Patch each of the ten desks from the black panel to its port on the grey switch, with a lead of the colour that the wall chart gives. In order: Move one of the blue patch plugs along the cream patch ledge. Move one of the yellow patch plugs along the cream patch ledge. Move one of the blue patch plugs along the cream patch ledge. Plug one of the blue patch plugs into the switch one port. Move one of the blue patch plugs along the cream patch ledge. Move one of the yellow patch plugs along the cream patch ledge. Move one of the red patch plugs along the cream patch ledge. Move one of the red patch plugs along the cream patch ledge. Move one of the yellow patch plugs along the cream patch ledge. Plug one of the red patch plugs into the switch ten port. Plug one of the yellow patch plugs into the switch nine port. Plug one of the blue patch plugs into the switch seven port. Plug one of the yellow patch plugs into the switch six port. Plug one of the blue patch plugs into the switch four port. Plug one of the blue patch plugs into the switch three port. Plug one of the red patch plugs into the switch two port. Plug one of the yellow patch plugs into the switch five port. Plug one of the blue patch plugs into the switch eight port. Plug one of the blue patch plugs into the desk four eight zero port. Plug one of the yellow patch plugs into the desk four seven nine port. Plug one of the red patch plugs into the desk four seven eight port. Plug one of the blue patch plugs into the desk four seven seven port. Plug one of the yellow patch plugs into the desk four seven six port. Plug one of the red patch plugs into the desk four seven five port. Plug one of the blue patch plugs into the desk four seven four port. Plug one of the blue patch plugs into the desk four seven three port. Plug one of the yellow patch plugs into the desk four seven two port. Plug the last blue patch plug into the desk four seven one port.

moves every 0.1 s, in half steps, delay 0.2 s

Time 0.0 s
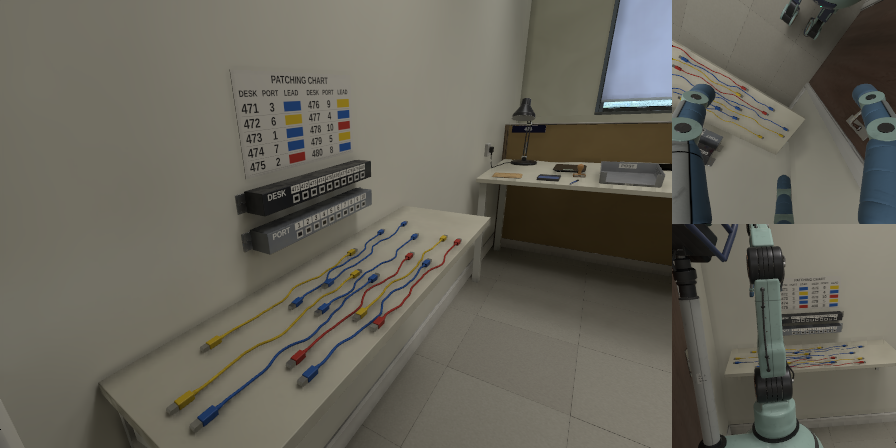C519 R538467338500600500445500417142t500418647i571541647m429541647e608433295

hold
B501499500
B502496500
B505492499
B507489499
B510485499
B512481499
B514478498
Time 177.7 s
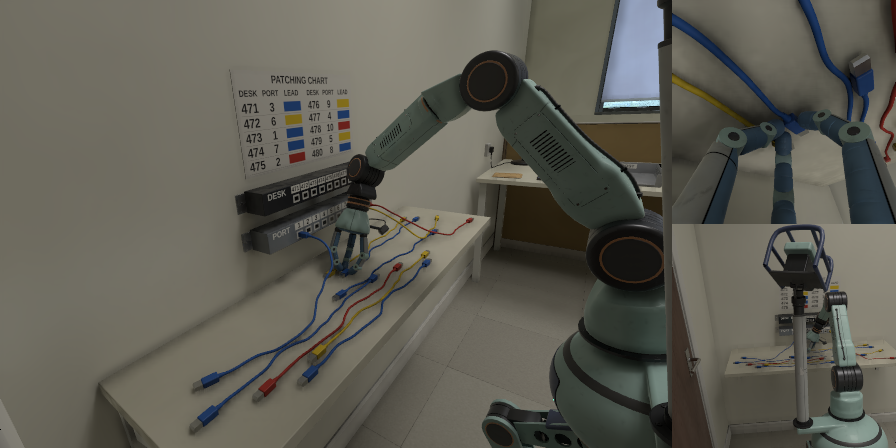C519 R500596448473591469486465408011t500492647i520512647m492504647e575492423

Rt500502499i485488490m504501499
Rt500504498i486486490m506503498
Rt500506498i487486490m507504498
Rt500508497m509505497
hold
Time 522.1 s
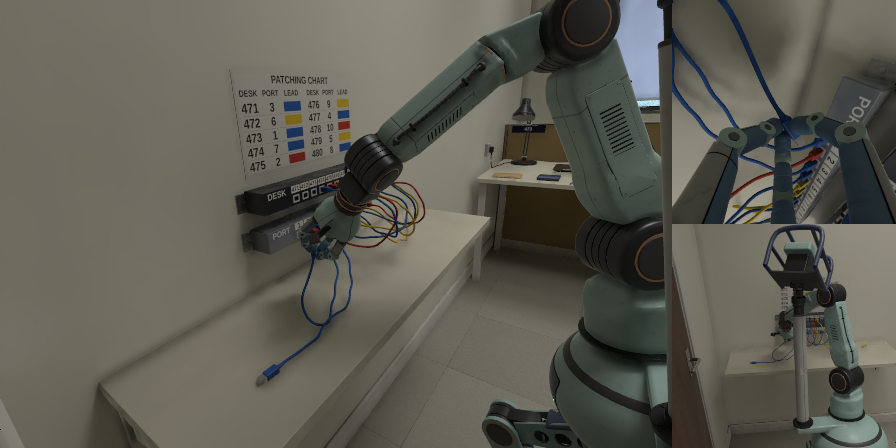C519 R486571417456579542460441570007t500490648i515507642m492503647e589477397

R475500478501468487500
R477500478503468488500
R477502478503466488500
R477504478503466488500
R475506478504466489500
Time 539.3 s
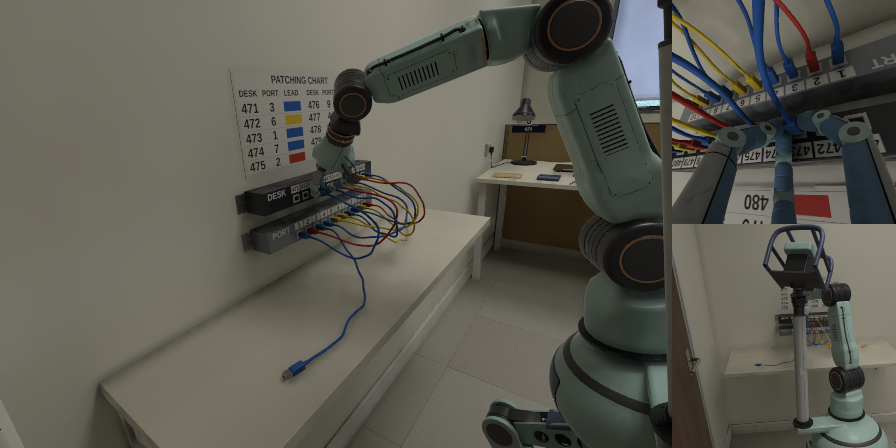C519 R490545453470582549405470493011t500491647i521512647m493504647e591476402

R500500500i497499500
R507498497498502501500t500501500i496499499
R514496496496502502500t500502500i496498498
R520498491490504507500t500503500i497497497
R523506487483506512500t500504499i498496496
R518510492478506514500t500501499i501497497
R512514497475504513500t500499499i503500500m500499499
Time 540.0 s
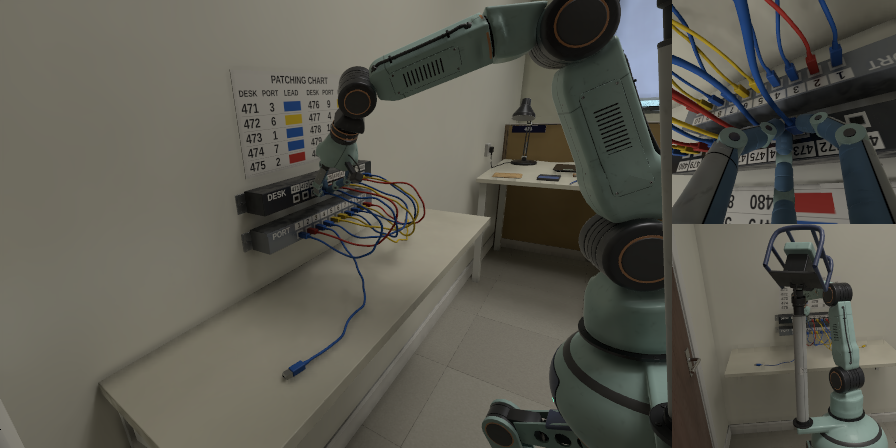C519 R493545451468583545406466497008t500493647i517510646m493505647e596475401

R506514499476504511500i503502502
R502516499481504511500i502502503
R497518497489506509500
R495516494499508507500i500501501
R494512492502508505500
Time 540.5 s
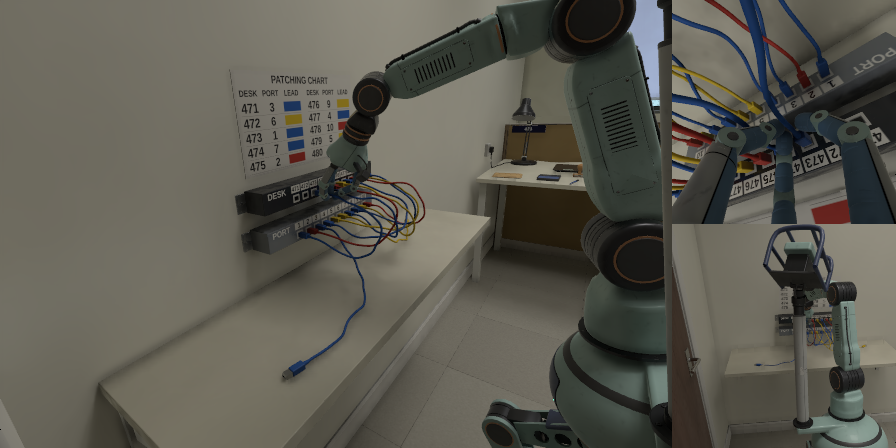C519 R495548450461587531410456508010t500492646i520511646m493504647e599474401

R498508495503506503500
hold
hold
hold
Ri490494499
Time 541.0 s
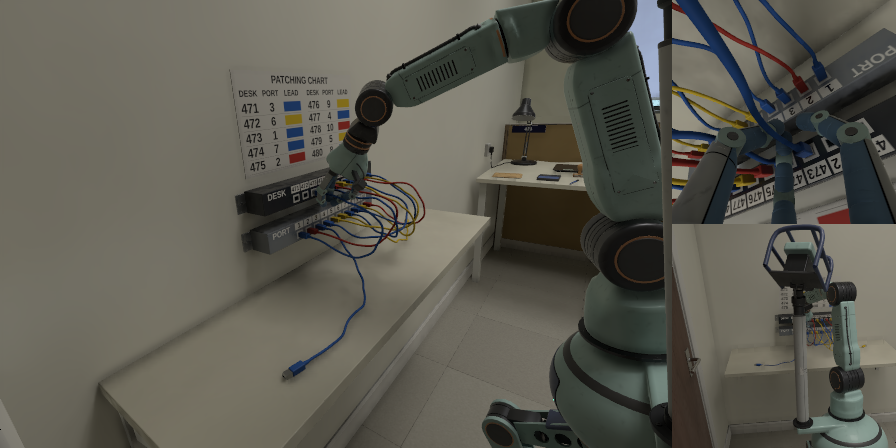C519 R494551449459585533413453513011t500492646i520511647m493504647e599474401

Ri487492496
Ri486492495
Ri486492493
Ri490494495
Rt500501500
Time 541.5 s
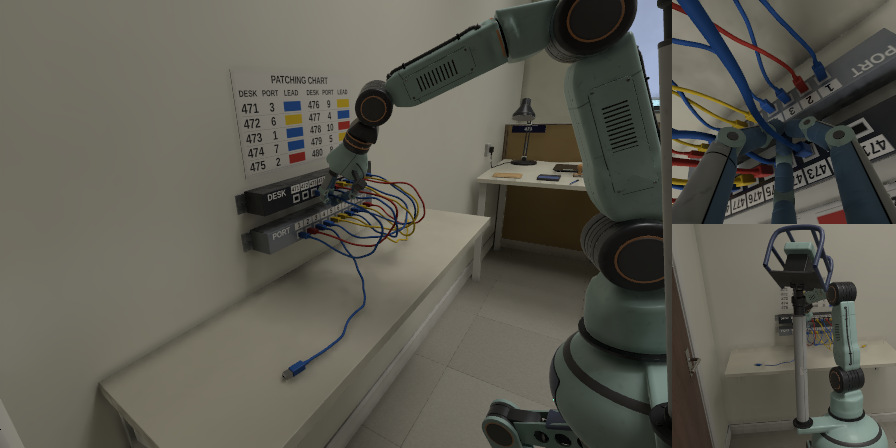C519 R494551449459585533413453513001t500492646i507504643m493504647e599474401

Rt500501500
hold
Ri494497496
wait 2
R495494498
R492488497499500503500
R495490498
R496492500m504502499
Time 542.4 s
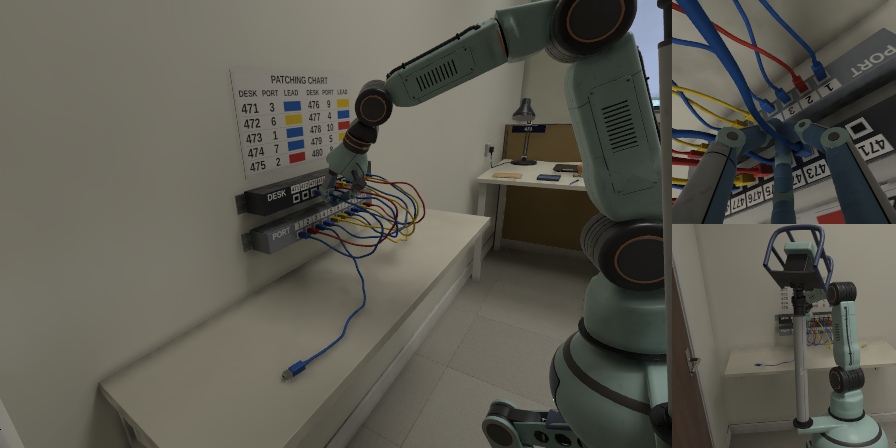C519 R493550448459585533413453513000t500490647i504502642m491503647e599474401

R496494500m505504499
R496496500m507506499
R496498500m508508500
Rm508509500
Rm508511499
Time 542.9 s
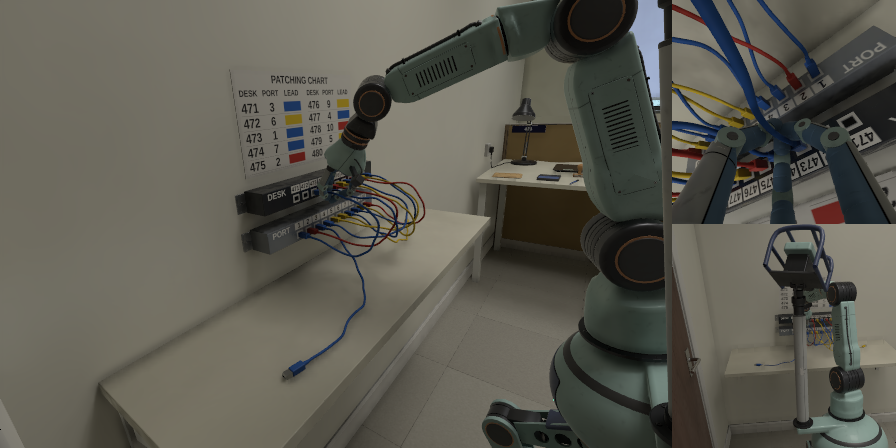C519 R493549448458585533413452513000t500490647i504501642m492502646e599474401

Rm507513499
Rm506514499
Rm504514499
Rm503515499
Rm502515499
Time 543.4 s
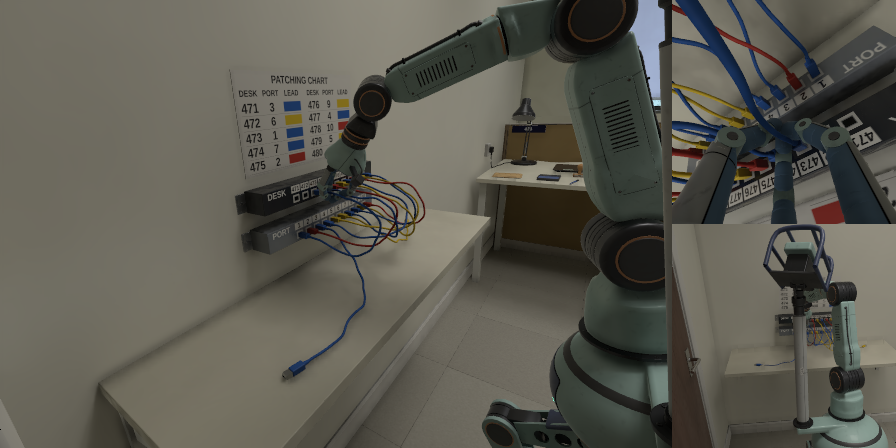C519 R493549448458585533413452514000t500490647i505502642m494503647e599474401

R494498501m502515500
R490498502m502515502
R489498505m503514503
R487498506m505513502
Rm505514502
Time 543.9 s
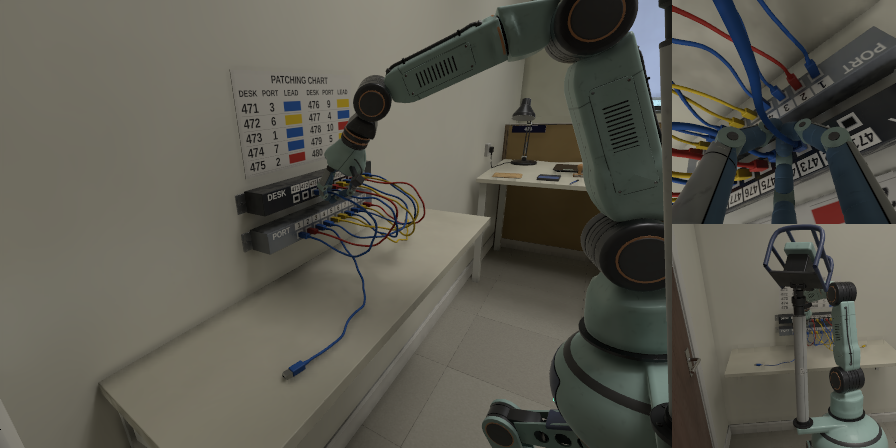C519 R493549448459585533413452514000t500490647i504502642m494504645e598474401

R489500505m503515503
R490502507m501517504
Rm498519504
R488504508m495520504
Rm494521503
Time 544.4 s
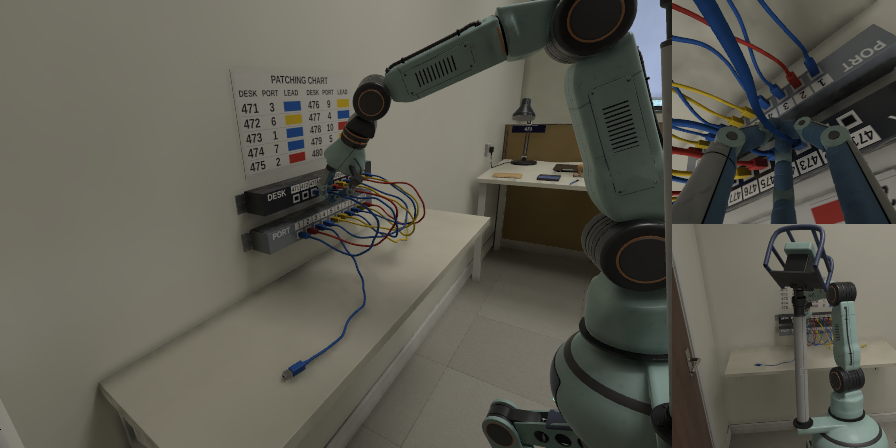C519 R493549448458585533413452514000t500489648i506500642m496502646e598474401

R486504508m495520502
R484502509
R484502509m493522504
R484502509m491523506
Rm491523506
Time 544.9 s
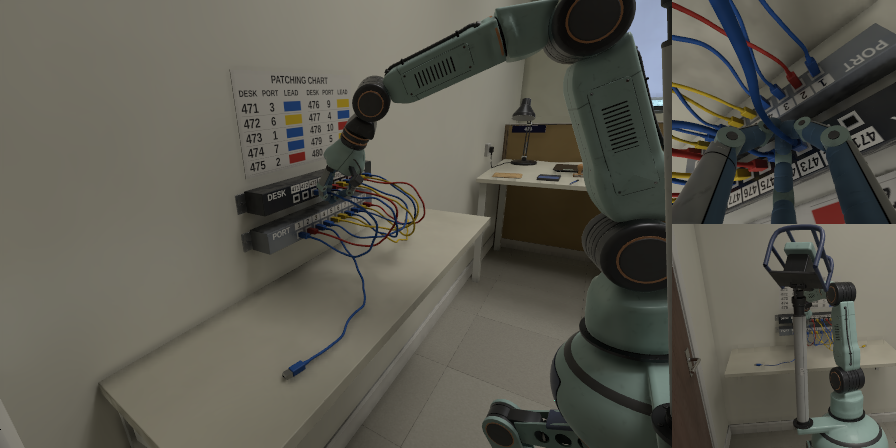C519 R492549449458585533413452514000t500489648i506500642m495502644e598474401

hold
Rm492523506
hold
Rm493522506
hold
R485502511
R485504511
R485504511m492523506
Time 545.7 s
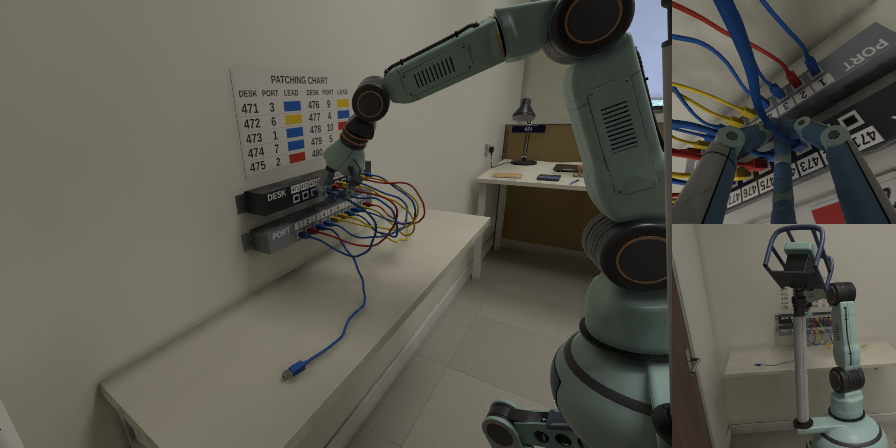C519 R492549449458585533413452514000t500489648i506500642m495501645e597474401

R485502507m492523506
hold
Rm491523506
hold
hold
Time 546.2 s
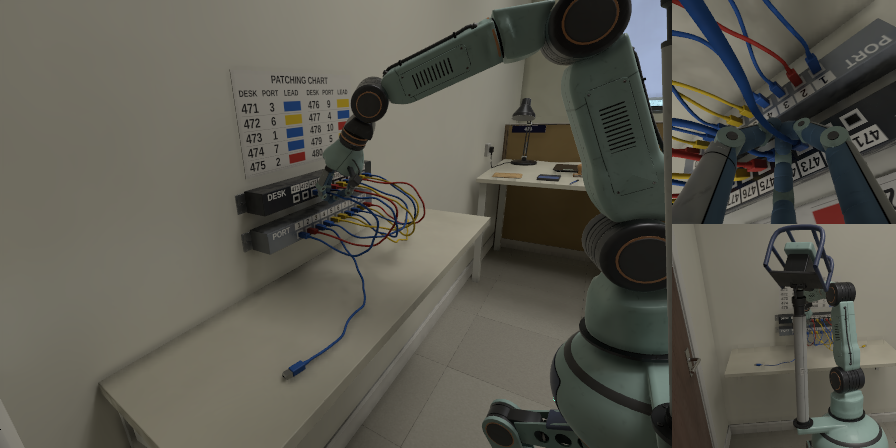C519 R492549450458585533413452514000t500489648i505500642m494502645e597474402

Ri510508503m490523506
Rm489523506
Ri510508503
Ri512508502
R487502506i512507502
Ri510506501
hold
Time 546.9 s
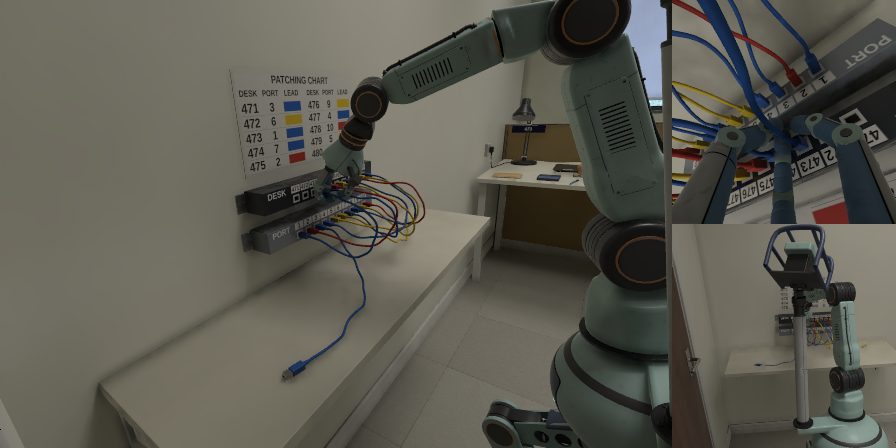C519 R492549450458585533413452514007t500490647i516509645m494502645e597475402

hold
hold
R501498502
R514492498500500500500
R519468498
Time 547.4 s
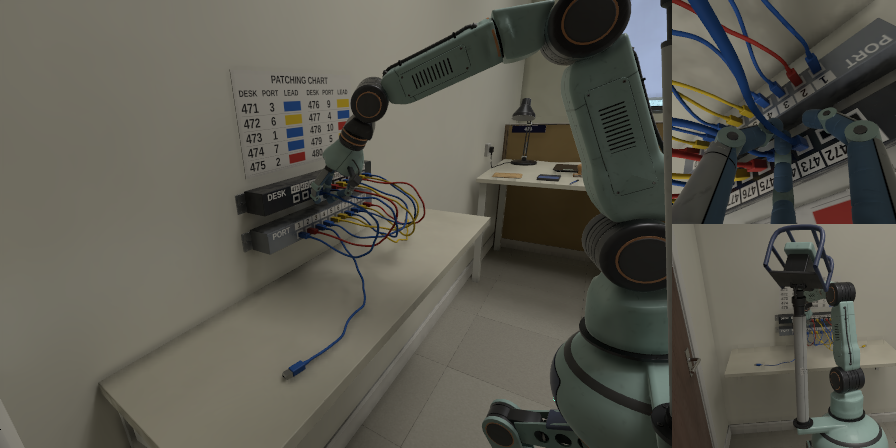C519 R492549450458585533413452514015t500490647i526515646m494503645e598474401

R519444503m492513504
R522434510501506497500m500496500
R528438523502514495500m506485497
R542460549502520495500m508485496
R555486574502522495500m507490496
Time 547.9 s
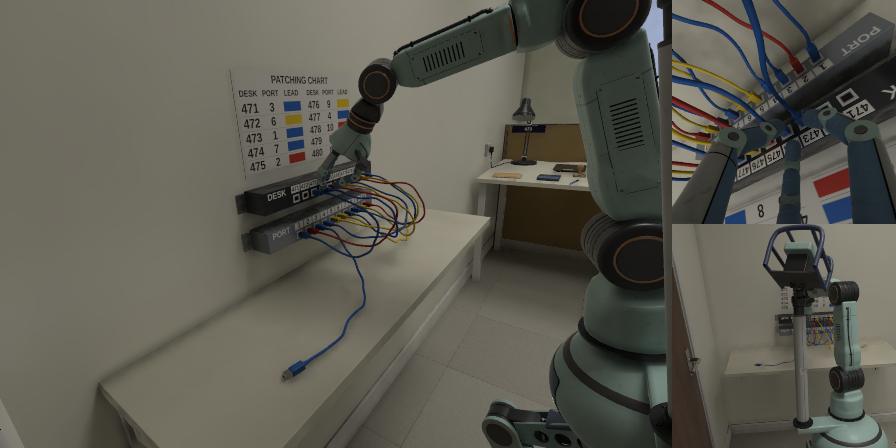C519 R498537451460585535414453516025t500492647i526515646m485517651e604472399

R562498584501522493500
R564500583503522492500
R564500583503522492500
R564500583501522493500
R562500584501522493500
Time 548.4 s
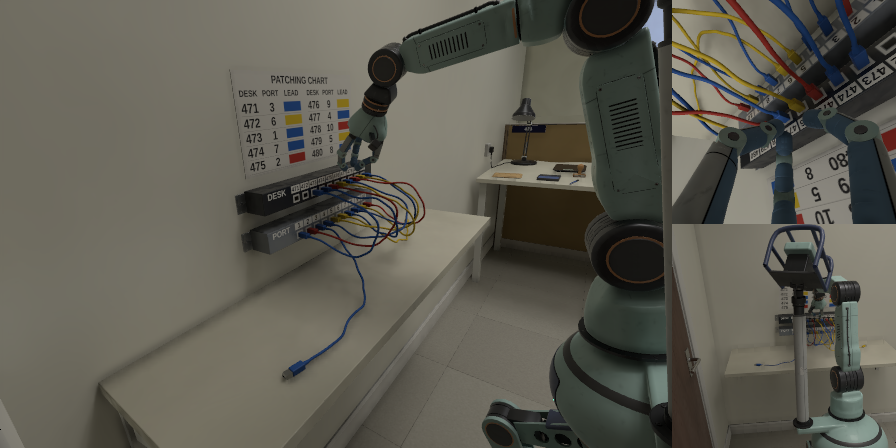C519 R512534469471586542415457531016t500492647i526515646m492505647e605472400

R563500586501522493500
R562500584500522491500
R562502584500524491500
R562510584501524493500
R559520581501522493500
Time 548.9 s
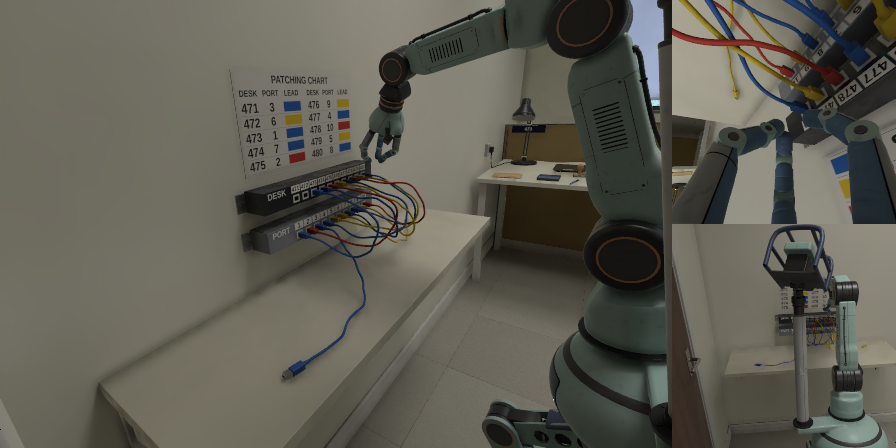C519 R529534493486588546421462548016t500492647i526515646m492505647e601474404

R555536574500522491500
R551552569500522491500
R546564563501520493500
R543572562501522493500
R542576560499522494500
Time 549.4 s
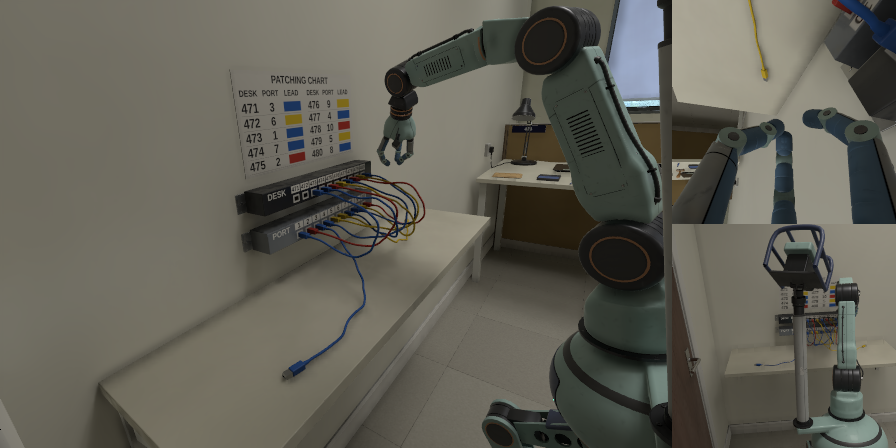C519 R545542514502588547430468564016t500492647i526515646m492505647e596478415

R539578557499522494500
R530584541499520492500
R518588525497520493500
R505592515498518495500
R495586509500514496500
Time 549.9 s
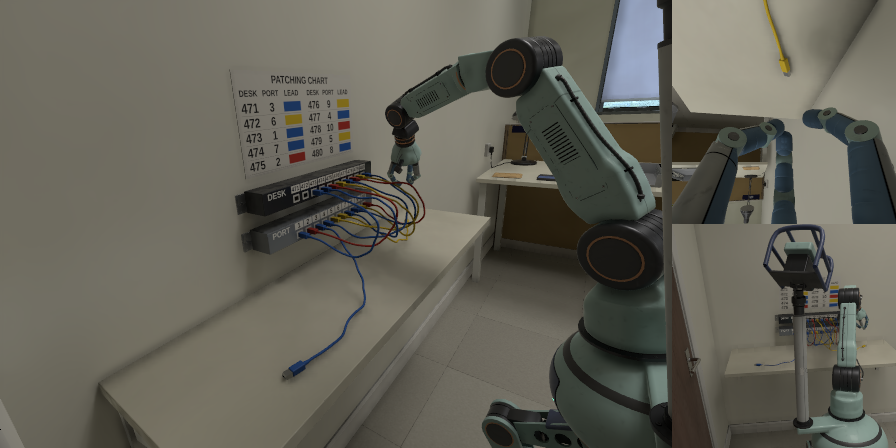C519 R556563529517588544442473577016t500492647i526515646m492505647e590487430

R491566509
R491542509500502500500
R494520507
hold
hold
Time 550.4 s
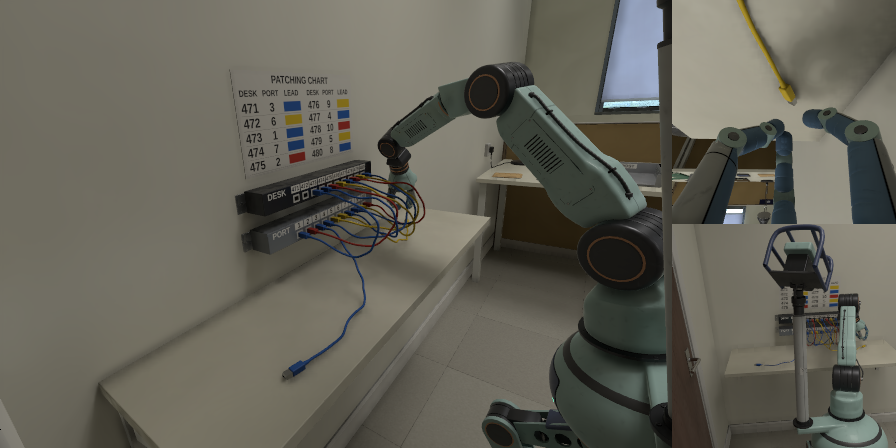C519 R556583532524588540450476583016t500492647i526515646m492505647e584496438

hold
R504510498500502500500
R506522499500506500500
R509536500500508500500
R511544500500510500500
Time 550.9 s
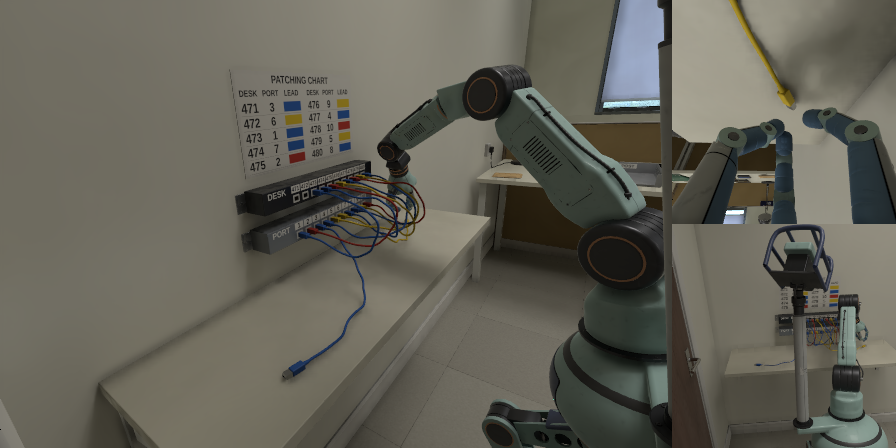C519 R556586532525588540452476584016t500492647i526515646m492505647e583497439

R513542499500508500500
R510534498500504500500
R506522499
R502514499
R502508499
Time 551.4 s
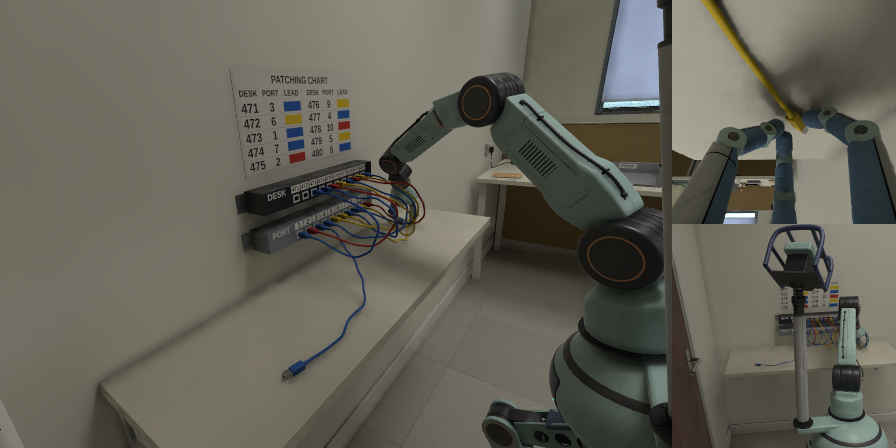C519 R559595532527588538457476587016t500492647i526515646m492505647e582500442

Ri501500501
Ri502499502
Ri503498503
Ri504498503
Ri506498502
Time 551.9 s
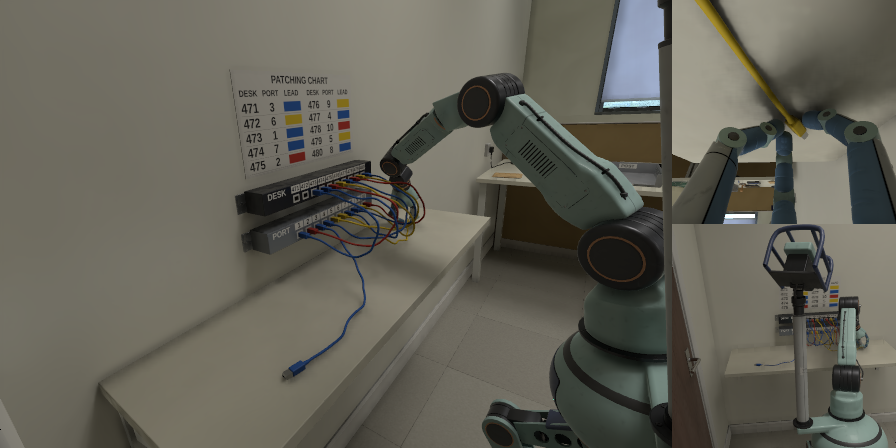C519 R559596532527588538457475587015t500492647i525516646m492505647e582500442

Ri507498501
Ri495493500
Ri493494502
hold
Ri497496501
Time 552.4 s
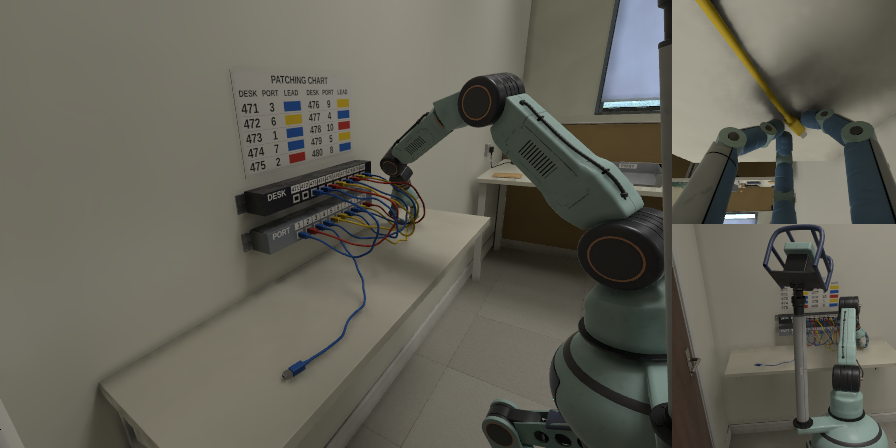C519 R559596532527588539457475587013t500492647i522513647m492505647e582500442

hold
Rt500501500m502499499
Rt500502499i499497500m503499499
Rm504499499
Rt500503499m505499499
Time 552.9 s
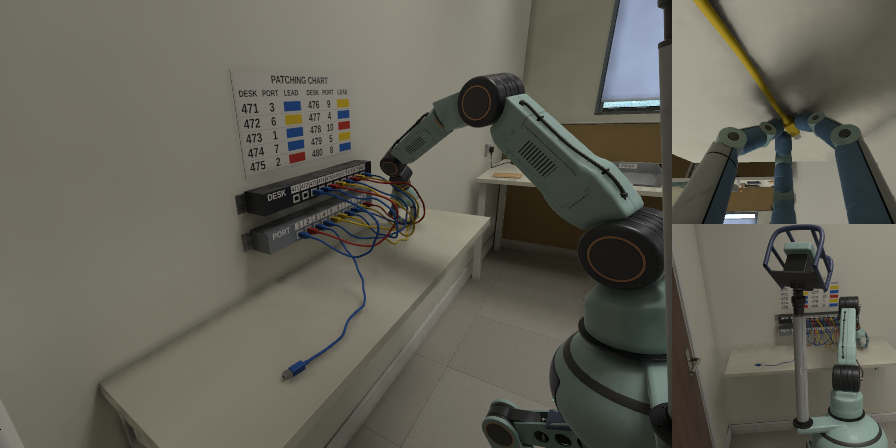C519 R559596532527588539457475587010t500491647i518511649m492504647e582500442

Rm506500498
hold
hold
Rt500500499i511506500m500499499
Rt500499499i509505499m499499498
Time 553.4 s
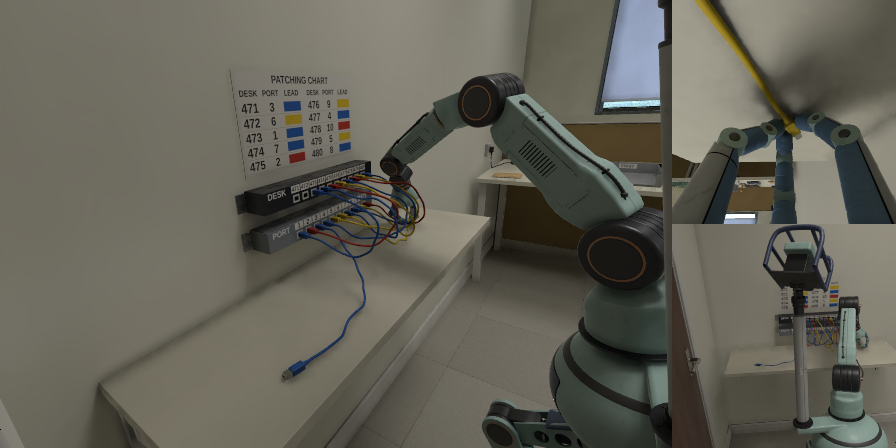C519 R559596532527588539457475587008t500492647i518511649m493504647e582500442

Ri510505499
Ri514507501m500499499
Rt500501500i516507503m501500500
Rt500501501i512503504m501500501
Ri506498504
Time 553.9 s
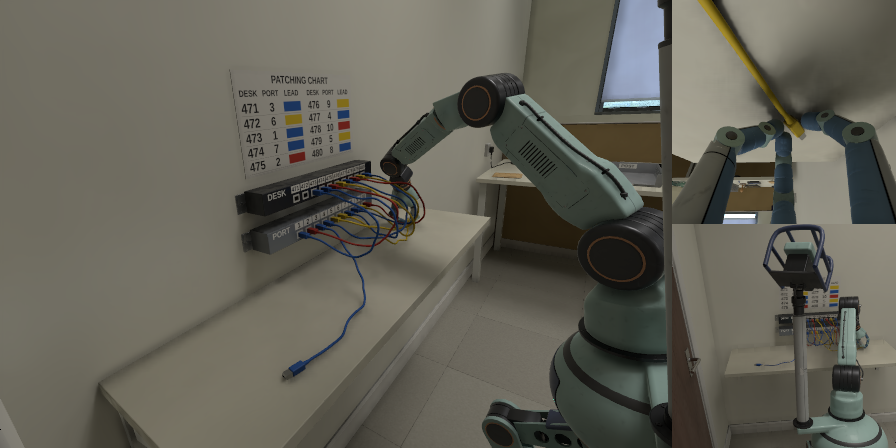C519 R559596532527588538457476587015t500491646i524516647m492504646e582500442

Ri501493503
Ri499491502
Ri500490502
Ri502490502
Ri506493501
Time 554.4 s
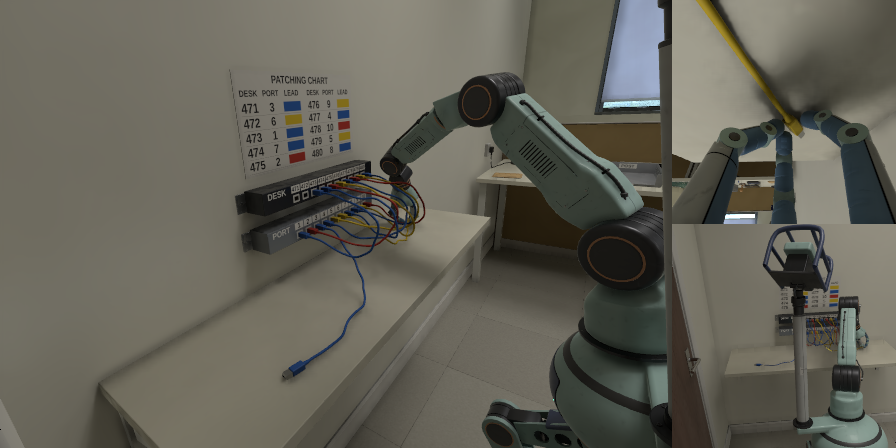C519 R559595532526588539457475587013t500492647i522514649m492505647e582500442

Ri510496500
Rt500501499i512498501
Rt500500499i514499501
Ri516501503
Ri517501503
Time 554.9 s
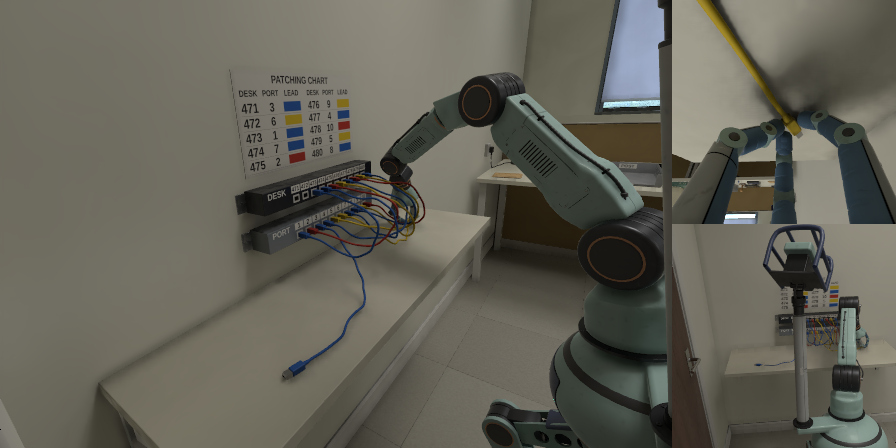C519 R559595532527588539457475587012t500492647i522513649m493505647e582500442

R500508500499500498500i515501503
hold
Ri514500503
Ri513500503
Ri512500503
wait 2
R497496499500500500500i513501503
R496482500i514501503
R492466501i512502502
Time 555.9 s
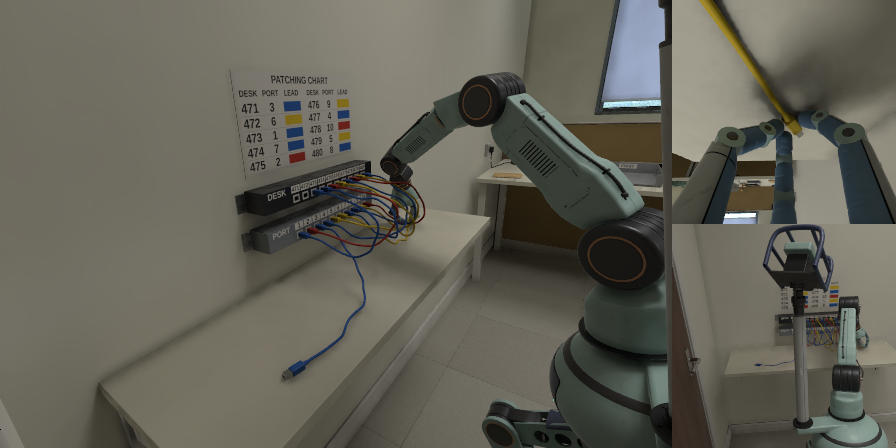C519 R559595532527588539457475587012t500491646i522513650m493504647e582500442

R492456501i499502499
R494458501i495502498
R496466502499504498500i495502497
R497480503i497501497
Ri497500497
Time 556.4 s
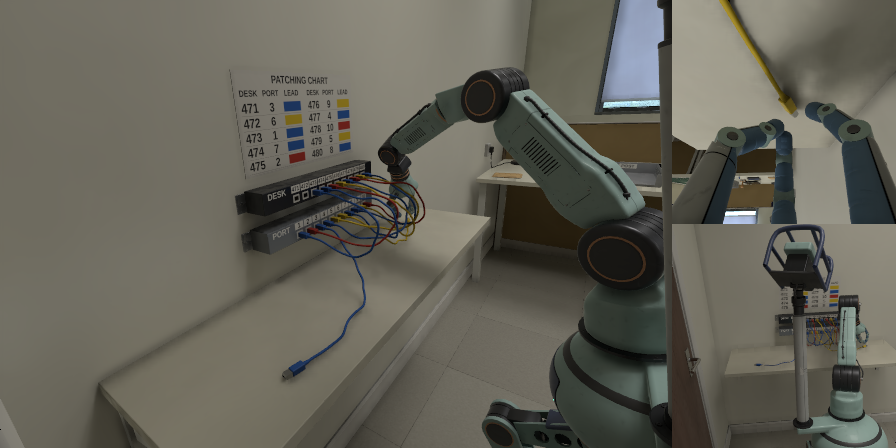C519 R558587532527588539457475587019t500491646i531515652m493504647e583498440

Ri497499497
hold
R500502500
R502510499498498501500
R506520499
R511534500497498499500
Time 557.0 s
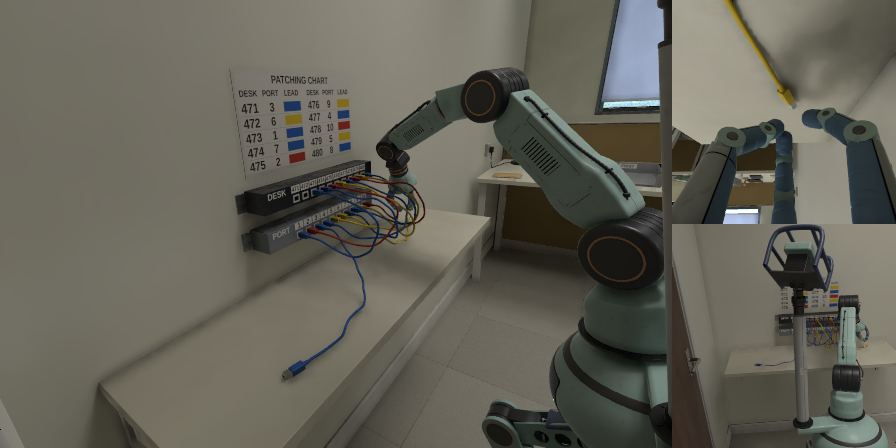C519 R557584533528588538458475587015t500491646i526515647m493504647e583498440

R511542500496496500500
R511540500
R508532499
R505522498
R502512499
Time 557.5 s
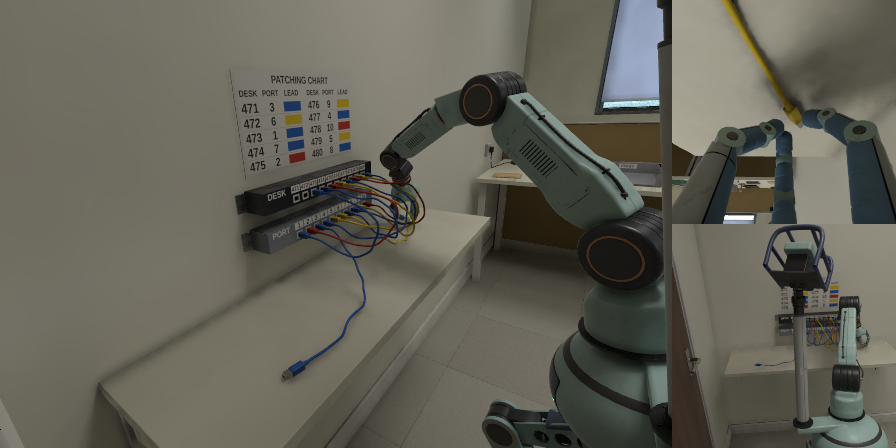C519 R560593533527589536456478587015t500491646i526515647m493504647e583500442

R502506499
Ri502501501
Ri503500501
Ri505500502
Ri494494501
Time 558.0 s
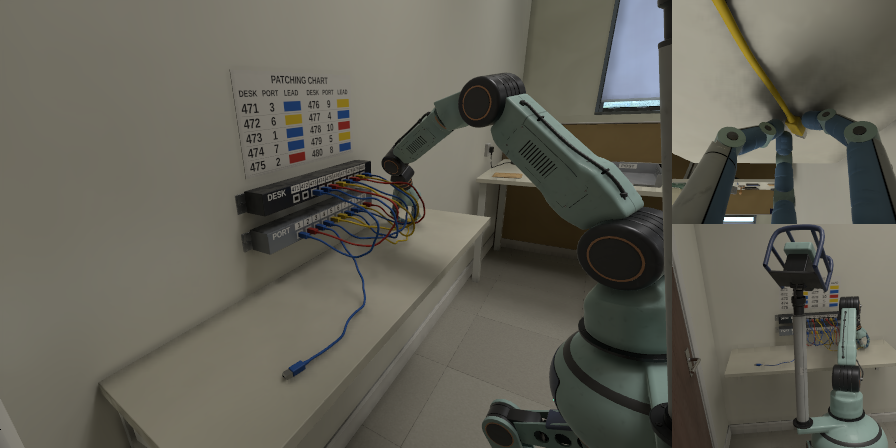C519 R560596532526589537456477587015t500491646i525515646m493504647e583500443

Ri493494502
hold
Rt500501500
Rt500502501m502500499
Rt500503500
Rt500504499m503500498
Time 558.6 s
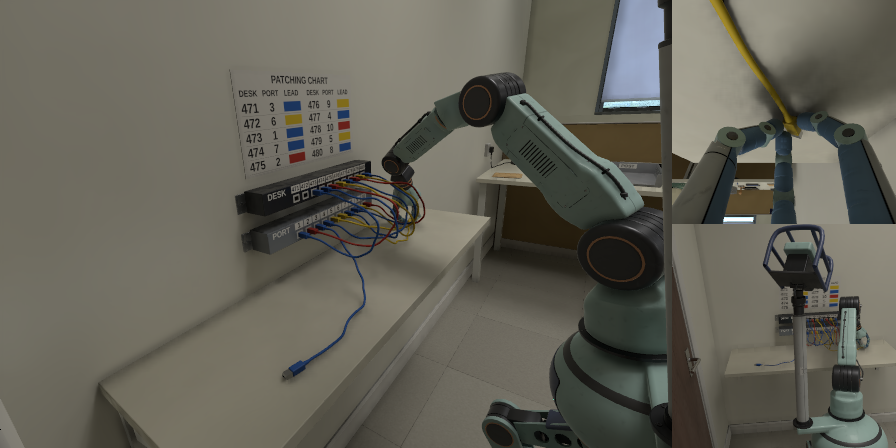C519 R560596532526589537456477587011t500491647i520513649m492504647e583500442

Rt500504498m503499498
Rt500504497
Rm502499499
Rt500503497m501499500
Rm500499500
Rt500501498
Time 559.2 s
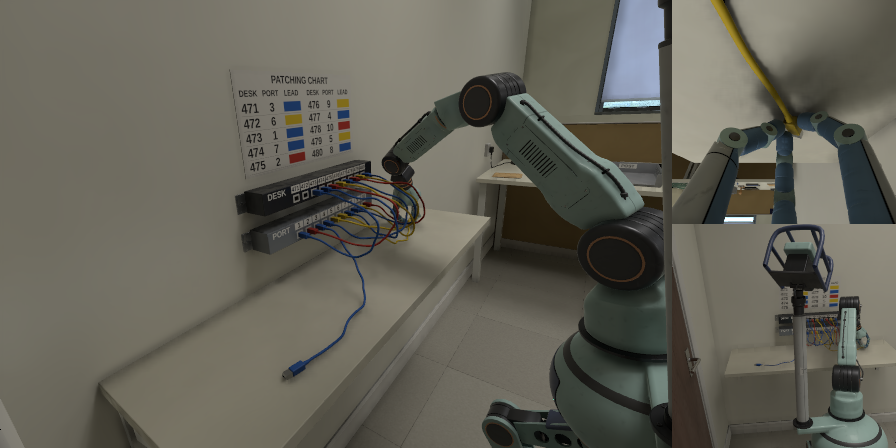C519 R560596532526589537456477587010t500493646i520513649m493505646e583500442

R501504502t500501499
R500500500t500501501m500499501
R499492498t500501502
R496476500t500501502i497497499
R493462499500498500500i496497500m500500499
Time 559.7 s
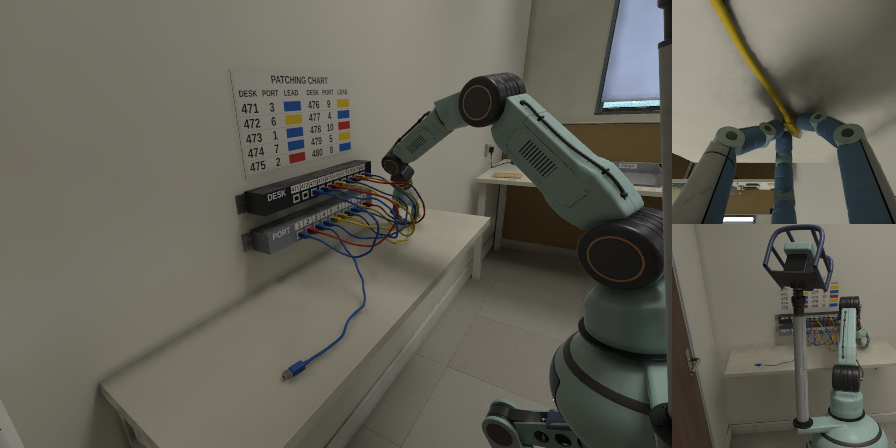C519 R560595532526589537456477587010t500492646i520512649m493504647e583500442

R498444496500496500500i497498500
R508430490499492498500t500500499
R526418480500488496500
R541416468499484494500t500500499m501499500
R540426453499480492500
